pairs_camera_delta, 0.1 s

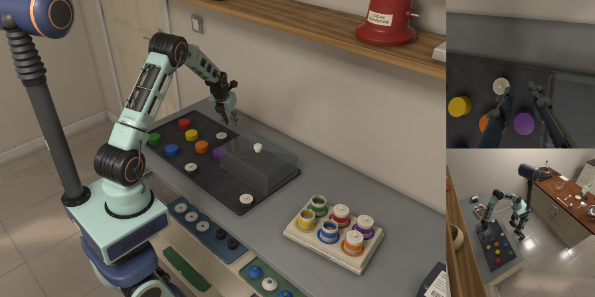R 31 -118 1720, 20 51 83, 91 20 -35, 29. Base. Camera 1865, -5 -81 -59

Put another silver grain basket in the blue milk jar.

position x=-28 y=-6 z=+45 rotation rx=+0.4 ry=-3.4 rz=-3.0 | base forward=+0 left=+0 turn_left=+0.0
